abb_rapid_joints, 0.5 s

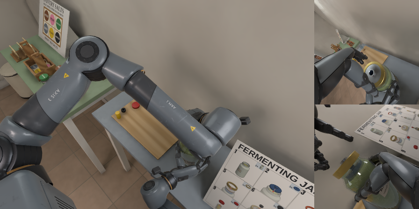R joints 63 24 -111 95 -24 -97 -146, 544 62 909, 81 58 -8, 59 -81 1, 96, tips 17 -14 121, 29 109 122, 6 105 125, -18 104 121. L joints 108 38 -100 102 93 -102 154, 554 69 1024, -2 2 -100, -26 -97 -2, 93, tips 17 13 122, 29 -102 125, 6 -92 123, -13 -40 67. Torso joints 656. Base. Camera 244 -160 1630, 36 52 -77, 78 -62 -6
T_ROB_R: MoveAbsJ [62.8,24.1,-111.3,94.5,-24.3,-96.6,-145.6], vmax, fine, tool0;
T_ROB_R: g_MoveTo 96.0;
T_ROB_R: Set_thumb [16.9,-13.7,121.3];
T_ROB_R: Set_index [29.4,109.1,122.2];
T_ROB_R: Set_middle [5.6,105.1,124.7];
T_ROB_R: Set_ring [-17.8,104.3,120.6];
T_ROB_L: MoveAbsJ [107.8,38.4,-99.7,101.9,93.4,-101.5,153.7], vmax, fine, tool0;
T_ROB_L: g_MoveTo 93.5;
T_ROB_L: Set_thumb [16.5,12.8,121.9];
T_ROB_L: Set_index [28.7,-102.1,124.8];
T_ROB_L: Set_middle [5.6,-92.4,123.3];
T_ROB_L: Set_ring [-13.1,-40.0,66.6];
Set_torso [656.5];
Set_base [0.0,0.0,0.0];

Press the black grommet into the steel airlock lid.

T_ROB_R: MoveAbsJ [63.0,24.3,-111.4,94.5,-24.3,-96.1,-145.6], vmax, fine, tool0;
T_ROB_R: g_MoveTo 89.5;
T_ROB_R: Set_thumb [16.9,16.4,124.3];
T_ROB_R: Set_index [36.4,84.7,127.9];
T_ROB_R: Set_middle [7.6,91.5,125.6];
T_ROB_R: Set_ring [-26.8,96.3,122.8];
T_ROB_L: MoveAbsJ [107.7,38.4,-99.7,101.8,93.3,-101.5,153.7], vmax, fine, tool0;
T_ROB_L: g_MoveTo 70.2;
T_ROB_L: Set_thumb [16.5,13.3,121.5];
T_ROB_L: Set_index [28.8,-105.6,123.4];
T_ROB_L: Set_middle [5.6,-43.5,76.2];
T_ROB_L: Set_ring [-13.1,-39.8,66.7];
